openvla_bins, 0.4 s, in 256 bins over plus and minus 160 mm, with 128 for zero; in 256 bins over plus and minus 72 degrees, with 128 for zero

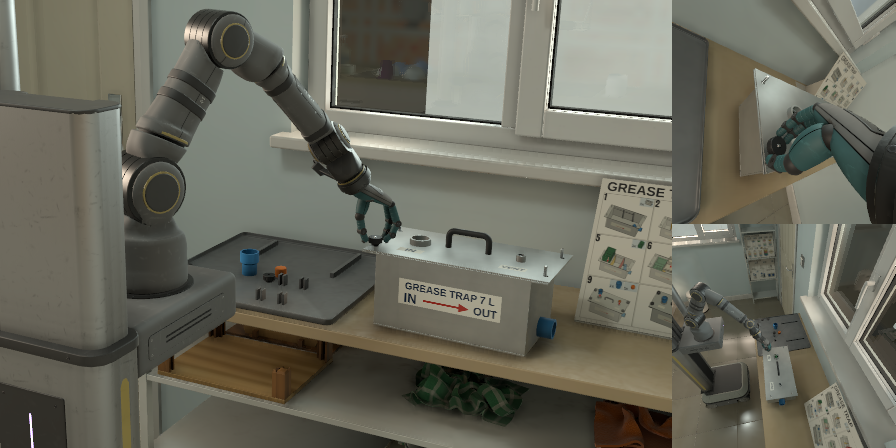R 75 23 1793, -3 96 27, 93 -7 35, 28, tips 12 19 104, 18 60 105, 3 59 105. Base. Camera 692, 3 -96 -28

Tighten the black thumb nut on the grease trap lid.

128 129 129 129 75 113 91 128 128 128 128 128 128 128 129 128 128 128 128
